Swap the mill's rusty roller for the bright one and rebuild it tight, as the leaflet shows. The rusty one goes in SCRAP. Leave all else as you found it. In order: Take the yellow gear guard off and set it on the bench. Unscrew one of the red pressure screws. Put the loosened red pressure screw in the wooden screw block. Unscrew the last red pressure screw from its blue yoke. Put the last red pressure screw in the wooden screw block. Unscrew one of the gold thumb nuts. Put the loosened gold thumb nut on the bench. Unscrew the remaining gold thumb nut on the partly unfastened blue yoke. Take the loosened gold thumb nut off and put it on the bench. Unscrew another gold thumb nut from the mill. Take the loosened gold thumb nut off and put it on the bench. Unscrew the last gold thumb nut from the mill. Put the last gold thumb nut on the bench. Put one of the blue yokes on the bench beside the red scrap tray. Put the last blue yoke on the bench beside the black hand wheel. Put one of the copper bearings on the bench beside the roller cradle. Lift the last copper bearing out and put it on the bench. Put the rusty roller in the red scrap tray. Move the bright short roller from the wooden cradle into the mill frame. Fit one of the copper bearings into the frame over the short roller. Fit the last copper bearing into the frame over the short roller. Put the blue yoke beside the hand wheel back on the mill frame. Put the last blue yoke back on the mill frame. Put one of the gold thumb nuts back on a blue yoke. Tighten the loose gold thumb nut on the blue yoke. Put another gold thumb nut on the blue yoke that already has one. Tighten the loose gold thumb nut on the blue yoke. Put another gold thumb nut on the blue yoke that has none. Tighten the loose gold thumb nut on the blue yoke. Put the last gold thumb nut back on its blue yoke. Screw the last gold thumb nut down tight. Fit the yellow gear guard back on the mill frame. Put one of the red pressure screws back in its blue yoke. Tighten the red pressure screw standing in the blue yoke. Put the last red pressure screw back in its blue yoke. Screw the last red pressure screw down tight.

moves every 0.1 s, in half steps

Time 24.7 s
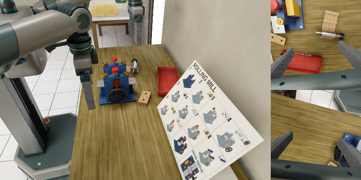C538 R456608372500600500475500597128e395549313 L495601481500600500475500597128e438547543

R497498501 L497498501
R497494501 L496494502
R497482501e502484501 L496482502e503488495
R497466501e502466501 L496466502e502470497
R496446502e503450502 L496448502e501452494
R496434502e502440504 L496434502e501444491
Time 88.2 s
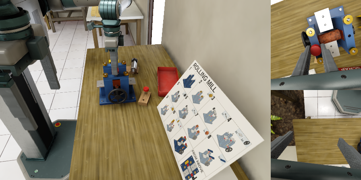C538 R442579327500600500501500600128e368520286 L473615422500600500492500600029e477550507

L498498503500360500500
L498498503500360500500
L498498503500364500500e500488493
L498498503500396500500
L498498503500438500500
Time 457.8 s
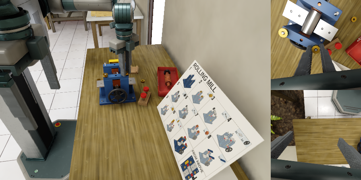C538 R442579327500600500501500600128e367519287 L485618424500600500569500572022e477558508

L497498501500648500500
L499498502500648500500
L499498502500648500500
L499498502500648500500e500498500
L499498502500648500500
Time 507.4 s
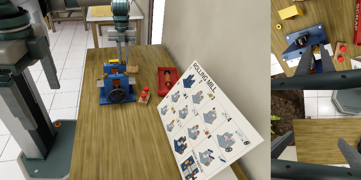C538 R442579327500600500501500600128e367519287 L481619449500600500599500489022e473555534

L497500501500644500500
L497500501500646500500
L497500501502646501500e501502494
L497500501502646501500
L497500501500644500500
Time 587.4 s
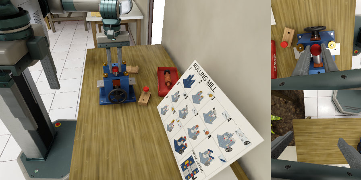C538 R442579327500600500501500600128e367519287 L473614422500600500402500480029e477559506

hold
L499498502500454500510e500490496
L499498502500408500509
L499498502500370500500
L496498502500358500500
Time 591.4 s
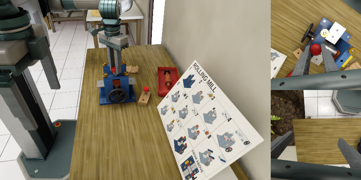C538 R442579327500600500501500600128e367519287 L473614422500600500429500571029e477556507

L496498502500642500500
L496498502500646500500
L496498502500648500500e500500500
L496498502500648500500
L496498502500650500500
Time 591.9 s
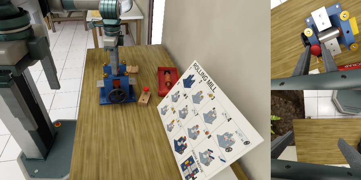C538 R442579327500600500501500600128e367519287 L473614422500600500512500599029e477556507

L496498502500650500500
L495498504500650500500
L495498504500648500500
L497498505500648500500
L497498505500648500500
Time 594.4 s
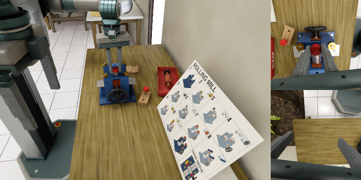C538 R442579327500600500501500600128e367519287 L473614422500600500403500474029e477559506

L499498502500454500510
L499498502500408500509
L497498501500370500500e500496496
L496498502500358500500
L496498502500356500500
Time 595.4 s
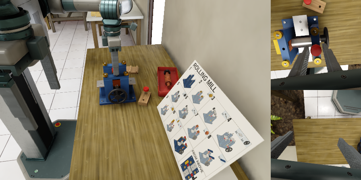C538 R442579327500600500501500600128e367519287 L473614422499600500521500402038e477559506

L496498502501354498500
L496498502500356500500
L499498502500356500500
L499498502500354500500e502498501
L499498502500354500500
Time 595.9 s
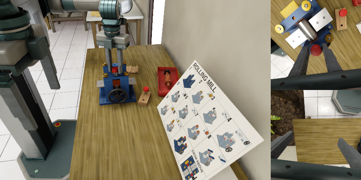C538 R442579327500600500501500600128e367519287 L473614422500600500597500477038e477558506

L499498502500354500500
L497498501500354500500
L499498502500354500500e500496500
L496498502500354500500
L498498503500354500500
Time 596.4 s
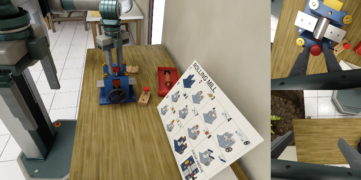C538 R442579327500600500501500600128e367519287 L473614422500600500570500572038e477557506

L496498502500354500500
L499498502500354500500
L499498502500354500500e500496500
L499498502500356500500
L496498502500356500500
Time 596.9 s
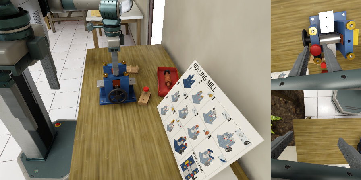C538 R442579327500600500501500600128e367519287 L473614422500600500475500597038e477556506

L496500502500360500500
L496498502500384500500
L499498502500414500500
L499498502500450500500
hold
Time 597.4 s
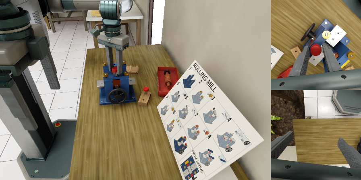C538 R442579327500600500501500600128e367519287 L473614422499600500417499555038e477556507

hold
L496498502501498498487
hold
hold
hold
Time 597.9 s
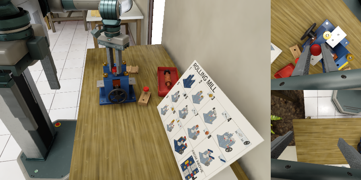C538 R442579327500600500501500600128e367519287 L473614422500600501413500549029e477556506

L498498503498508499495e500496504
L498498503498548499500e500498500
L498498503500592500500
L498498503500628500500
L498498503500642500500
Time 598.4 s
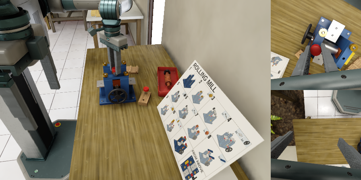C538 R442579327500600500501500600128e367519287 L473614422500600500439500579029e477556506

L496498502500646500500
L496498502500648500500
L496498502500648500500
L498498503500648500500e499500497
L498498503500648500500
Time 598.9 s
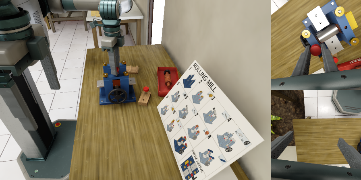C538 R442579327500600500501500600128e367519287 L473614422500600500537500593029e477557506

L498498503500648500500
L498498503500648500500
L498498503500648500500
L498498503500648500500
L498498503500648500500
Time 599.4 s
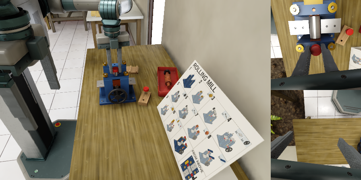C538 R442579327500600500501500600128e367519287 L473614422500600500597500525029e477558506

L498498503500648500500
L498498503500648500500e500498496
L498498503500648500500
L498498503500648500500
L498498503500648500500
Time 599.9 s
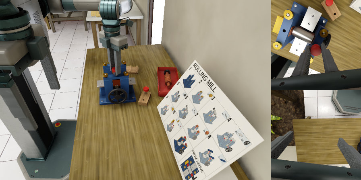C538 R442579327500600500501500600128e367519287 L473615422500600500570500429029e477558507

L498498503500648500500
L498498503501648498500
L498498503501648498500
L498498503501648498500e500494496
L498498503500648500500
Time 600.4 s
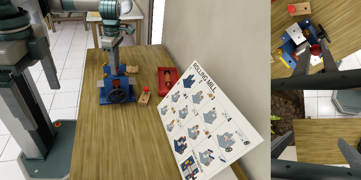C538 R442579327500600500501500600128e367519287 L473615422500600500464500407029e477559506

L498498503500648500500
L498498503500640500500
L498498503500602500500
L498498503500558500500
hold
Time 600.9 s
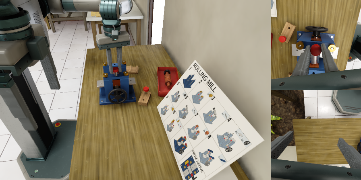C538 R442579327500600500501500600128e367519287 L473615422500600500406500465029e477559507

hold
hold
hold
L499498502500454500510
L499498502500408500509
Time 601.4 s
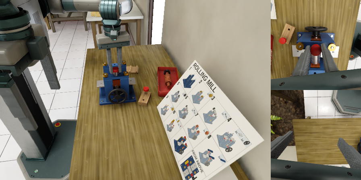C538 R442579327500600500501500600128e367519287 L473615422500600500405500467029e477559507

L499498502500370500500
L496498502500358500500e500492496
L496498502500356500500
L496498502500354500500
L499498502500354500500
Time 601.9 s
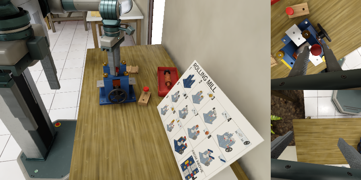C538 R442579327500600500501500600128e367519287 L473615422500600500466500406038e477558507

L499498502500354500500
L499498502500354500500
L497498501500354500500
L497498501500354500500
L497498501500354500500
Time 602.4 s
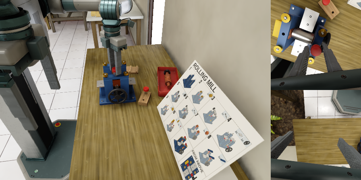C538 R442579327500600500501500600128e367519287 L473615422500600500571500429038e477558507

L498498503500356500500e501494498
L498498503500356500500
L498498503500354500500
L497498501500354500500
L497498501500354500500
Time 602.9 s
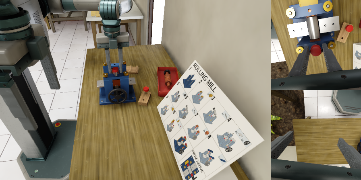C538 R442579327500600500501500600128e367519287 L473615422500600500597500524038e477558507

L499498502500354500500
L498498503500354500500e499496497
L498498503500354500500
L498498503500354500500
L497498501500354500500
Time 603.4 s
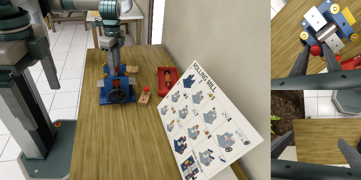C538 R442579327500600500501500600128e367519287 L473615422500600500529500596038e477557506

L497498501500354500500e500496500
L497498501498356499500
L499498502498356499500
L498498503500360500500
L498498503500384500500
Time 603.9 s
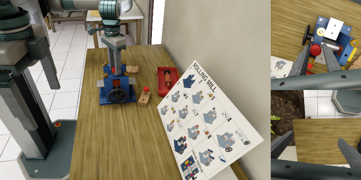C538 R442579327500600500501500600128e367519287 L473615422500600500442500581038e477556506

L498498503500414500500
L497498501500450500500
hold
hold
L498498503498498499487
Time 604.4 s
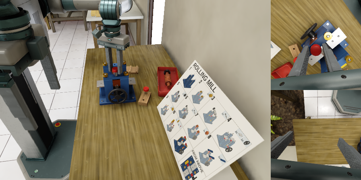C538 R442579327500600500501500600128e367519287 L473615422500600500410500544038e477556506

hold
hold
hold
L498500503500508500500
L498500503500546500495
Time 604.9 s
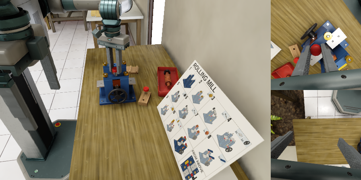C538 R442579327500600500501500600128e367519287 L473615422500600500410500544029e477557507

L498500503500590500500e500498500
L498500503500624500500
L498500503500638500500
L498500503500642500500
L498500503500644500500
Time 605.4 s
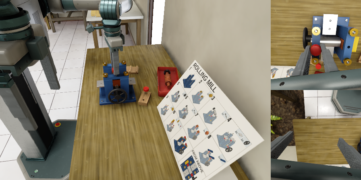C538 R442579327500600500501500600128e367519287 L473615422500600500467500594029e477557507

L498500503500644500500
L498500503500644500500
L498500503500644500500
L498500503500644500500e501502498
L498500503500644500500
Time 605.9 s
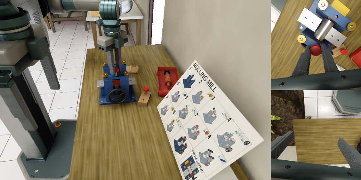C538 R442579327500600500501500600128e367519287 L473615422500600500571500571029e477558506

L498500503500644500500
L498500503500644500500
L498500503500644500500
L498500503500644500500
L498500503500644500500e501498498
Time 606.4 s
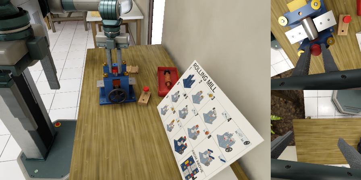C538 R442579327500600500501500600128e367519287 L473615422500600500597500477029e477558506

L498500503500644500500
L498500503500644500500
L498500503500644500500
L498500503500644500500
L498500503500644500500
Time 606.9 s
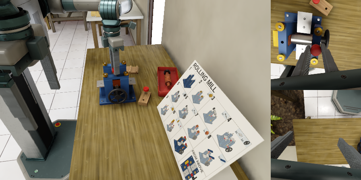C538 R442579327500600500501500600128e367519287 L473615422500600500532500405029e477558506

L498500503500644500500
L498500503500646500500
L498500503500646500500
L498500503500644500500e500496496
L498500503500636500500
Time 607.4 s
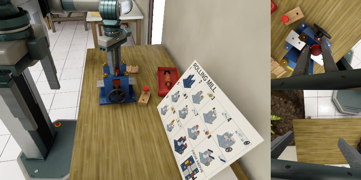C538 R442579327500600500501500600128e367519287 L473615422500600500436500423029e477559506

L498500503500598500500
L498500503500556500500
hold
hold
hold
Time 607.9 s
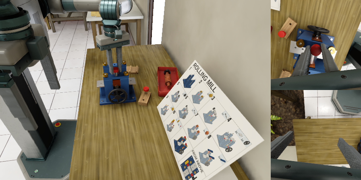C538 R442579327500600500501500600128e367519288 L473615422500600500414500449029e477559507

hold
L498498503500460500510
L498498503500420500509
L498498503500386500500
L497498501500376500500
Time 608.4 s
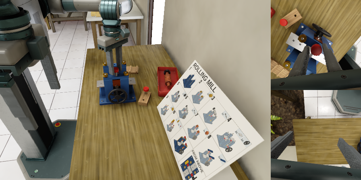C538 R442579327500600500501500600128e367519288 L473615422500600500435500424038e477559507

L497498501500374500500
L497498501500374500500
L499498502500374500500
L499498502500378500500e500492496
L498498503500398500500
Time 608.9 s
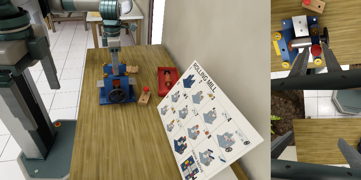C538 R442579327500600500501500600128e367519287 L473615422500600500519500402038e477559506

L496498502500422500500
L496498502500454500500
hold
hold
L499498502500498500481
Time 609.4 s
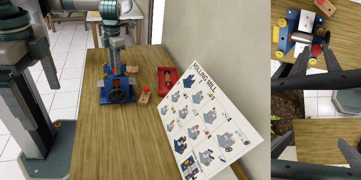C538 R442579327500600500501500600128e367519287 L473615422500600500551500414038e477558507

hold
hold
hold
L498498503500504500500
L498498503500524500500
L498498503500548500500
